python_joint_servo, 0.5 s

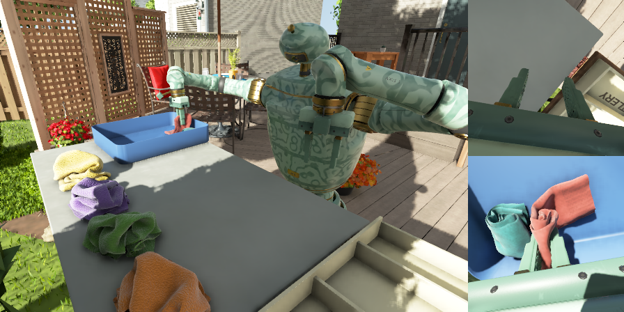R joints 126 100 -94 110 -129 128 -35, 387 -514 874, -1 10 -99, 0 -99 -10, 13. L joints 135 65 -90 120 160 -131 127, 444 288 972, 0 0 -100, -35 94 0, 50. Torso joints 152. Base. Camera 975 620 1232, -58 -72 -39, -78 62 1
right.servo_j([2.193, 1.754, -1.647, 1.920, -2.244, 2.237, -0.610])
right.gripper.move(0.013)
left.servo_j([2.352, 1.126, -1.573, 2.103, 2.794, -2.288, 2.218])
left.gripper.move(0.050)
torso.move(0.152)
base.move(0.000, 0.000, 0.000)

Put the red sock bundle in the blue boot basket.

right.servo_j([2.179, 1.743, -1.675, 1.756, -2.100, 2.196, -0.742])
right.gripper.move(0.010)
